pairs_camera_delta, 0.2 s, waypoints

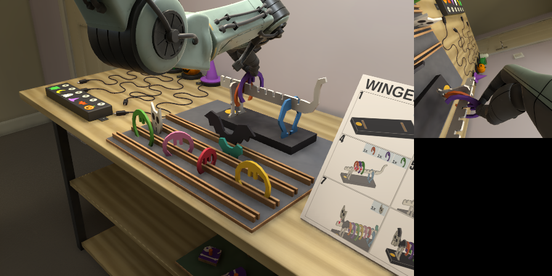R 113 -174 1007, 39 48 79, -61 -50 61, 0, tips 19 49 148, 22 67 149, 8 54 76, -14 51 67. Base. Camera 464, -1 -90 -44

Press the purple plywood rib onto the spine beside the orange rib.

position x=+1 y=+15 z=+8 rotation rx=-0.3 ry=+0.0 rz=-0.2 grip=+1 thumb thumb_x=+4 thumb_y=+30 thumb_z=-15 index index_x=+6 index_y=-29 index_z=-14 middle middle_x=+0 middle_y=+0 middle_z=+0 ring ring_x=+0 ring_y=+0 ring_z=+0 | base forward=+0 left=+0 turn_left=+0.0
